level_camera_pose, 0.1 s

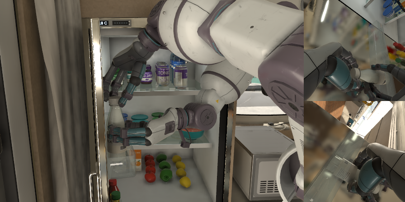R -98 245 732, -98 -2 19, -19 1 -98, 48, tips 21 23 153, 30 91 154, 6 92 154. L -99 154 734, -35 90 -28, 68 4 -74, 35, tips 22 -31 154, 33 -85 155, 9 -87 155. Camera 498, 0 22 98, 100 1 0
R476561433402498519481501402048t500500500i500500500m500500500 L475538433465590472568504426035t500500500i500500500m500500500

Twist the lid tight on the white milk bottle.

R476561433402498519481501402033t503531492i500478495m500489497 L475538434465590472568504426027t499495500i500501500m500505500
